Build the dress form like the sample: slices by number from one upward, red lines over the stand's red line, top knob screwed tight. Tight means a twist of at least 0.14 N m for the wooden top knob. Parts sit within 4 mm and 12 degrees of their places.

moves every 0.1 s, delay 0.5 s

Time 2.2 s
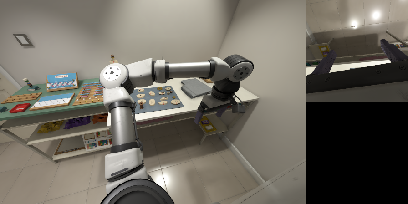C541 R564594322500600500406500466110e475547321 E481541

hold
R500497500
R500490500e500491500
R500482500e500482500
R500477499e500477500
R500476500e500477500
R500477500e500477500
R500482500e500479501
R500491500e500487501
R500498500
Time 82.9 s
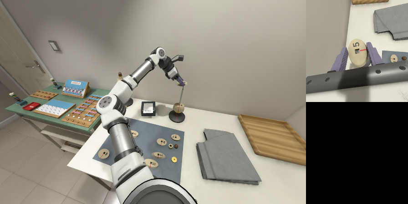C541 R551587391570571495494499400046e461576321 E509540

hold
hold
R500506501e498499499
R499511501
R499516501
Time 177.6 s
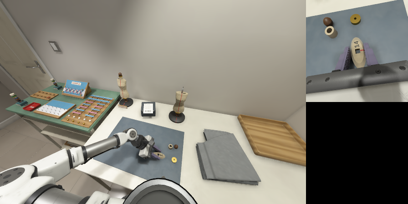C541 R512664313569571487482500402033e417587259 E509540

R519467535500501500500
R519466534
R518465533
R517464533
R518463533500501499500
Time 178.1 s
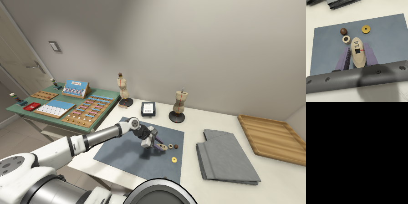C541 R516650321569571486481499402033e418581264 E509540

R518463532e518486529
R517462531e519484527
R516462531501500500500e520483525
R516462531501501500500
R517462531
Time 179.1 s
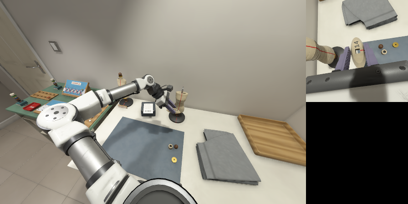C541 R535610357569571484478500402033e435566296 E509540

R519475534500501500500e538491524
R517488532e536499523
R515503529501501500500e531506520
R512515524501501500500e525512517
R509515518e519511513
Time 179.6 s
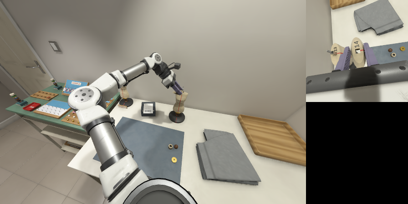C541 R544589374569571483477499403033e451560310 E509540

R506508513500500500500e515504508
R504501507e510501505
Re504500502
hold
hold
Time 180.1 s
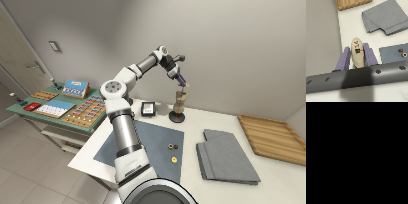C541 R552588390568571481474500403033e469560322 E509540

R500499500
hold
R500501500
R500505500
R499510501500499500500
R499515501
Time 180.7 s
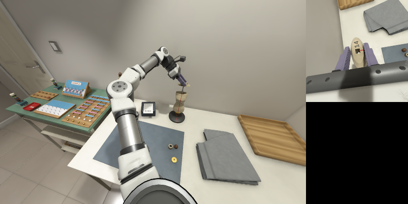C541 R554589392568571481474500403033e473561324 E509540

R500517500
R500518500
R500518500
R500517500
R500516500
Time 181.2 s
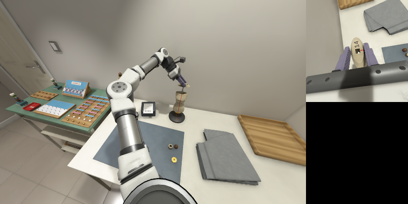C541 R554591392568571482475500403033e473562324 E509540

R500512500
R500508500
R500505500
hold
R500500500
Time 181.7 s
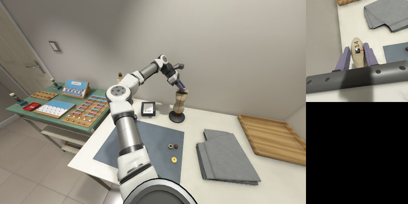C541 R554600392568571482475500403033e471567324 E509540

hold
R500500500500500500511
hold
hold
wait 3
R499499500
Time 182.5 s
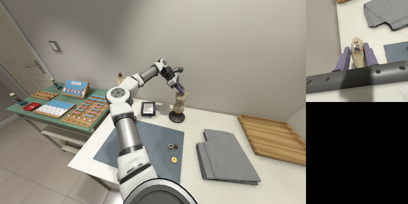C541 R554604392568571482475500403033e470569324 E509540

R496495501
R492490502
R486483504
R481478503
R478482496500499501500
R477492486501498502500e475488485
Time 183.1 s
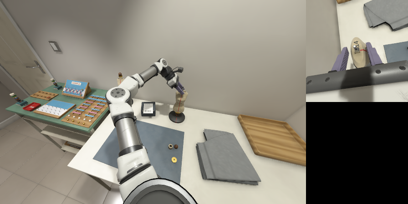C541 R553604392568571482475500403044e470569324 E509540

R477506474501498502500e463491477
R479517464500498502500e458496472
R482526460500498503500e460500471
R486530460500498503500e465501472
R490533460500499503500e471501474
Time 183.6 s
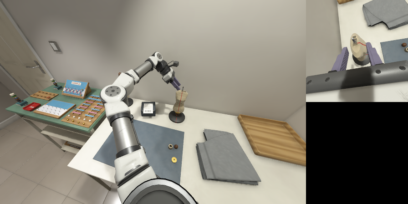C541 R544596392568571483476500403044e467565322 E509540

R492535461501499503500
R493536462501499504500
R494536463500499504500
R496537464500499504500
R496538464500499504500
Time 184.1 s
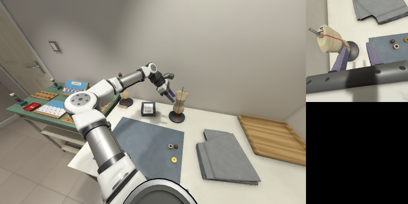C541 R535608372565575487480500402044e447563308 E509540

R495538464501499504500
R495538465501499504500e492496487
R494537465500499504500e494495489
R494535465500499504500e496495491
R493530469e497495492
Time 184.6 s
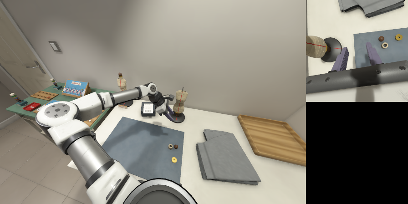C541 R532628352560580489482500402044e436564296 E509540

R494523475500500502500e497496494
R495515483500500502500e498498496
R497509490e499498498
R498504496500500501500e500499499
hold
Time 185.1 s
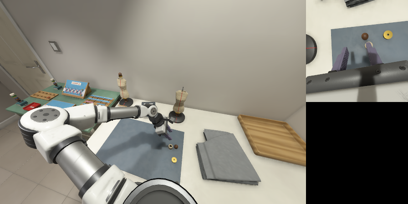C541 R529648333554584491485500401044e431563289 E509540

R500500500
hold
R501501500500500500496
R503505499
R506510499
